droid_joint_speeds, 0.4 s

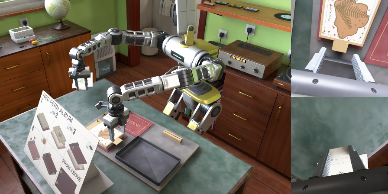R joints 100 27 -105 53 -77 87 -43, 592 -243 918, 0 1 -100, 92 -39 0, 39. L joints 107 18 -125 47 -58 81 -50, 603 216 919, 0 0 -100, -95 -33 0, 59. Torso joints 340. Base. Camera 979 1030 1718, -45 -70 -56, -84 54 1

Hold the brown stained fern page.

[0.00, 0.00, 0.00, 0.00, 0.00, 0.00, 0.00, 0.73, -0.04, -0.01, 0.00, 0.00, -0.01, -0.04, 0.01, 0.46, 0.000, 0.000, 0.000, 0.000]
